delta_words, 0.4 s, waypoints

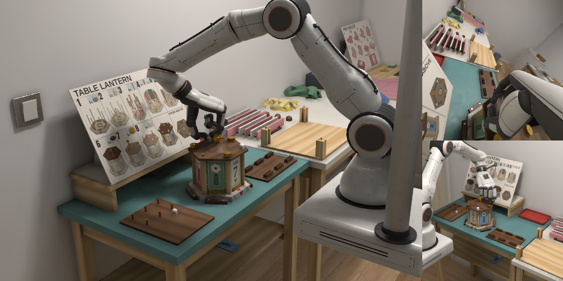R -25 569 1516, 5 100 2, 93 -5 37, 0, tips 24 52 154, 27 81 157, 9 64 89, -15 60 80, -31 60 72. Base. Camera 720, -1 35 94, 100 3 0

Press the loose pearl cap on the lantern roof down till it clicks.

R right 1 down 6 near 1 tipaway 0 open 1t500501500i500499500m500500500r501500500l499500500 B500500500
